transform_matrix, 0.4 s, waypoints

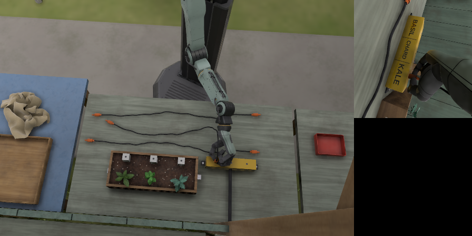R 587 395 69, 84 -24 -48, 28 96 1, 1, tips 21 42 128, 24 70 131, 8 54 76, -14 52 68. Base. Camera 925 369 1457, -31 -16 -94, -46 89 0
matrix: -0.459 0.283 0.842 0.587 0.145 0.959 -0.244 0.395 -0.876 0.010 -0.481 0.069; gripper: 0.001; thumb: 0.021 0.042 0.128; index: 0.024 0.070 0.131; middle: 0.008 0.054 0.076; ring: -0.014 0.052 0.068
base: 0.000 0.000 0.000

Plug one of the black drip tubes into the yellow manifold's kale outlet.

matrix: -0.470 0.285 0.835 0.588 0.128 0.958 -0.255 0.390 -0.873 -0.013 -0.487 0.049; gripper: 0.000; thumb: 0.027 0.067 0.113; index: 0.030 0.044 0.113
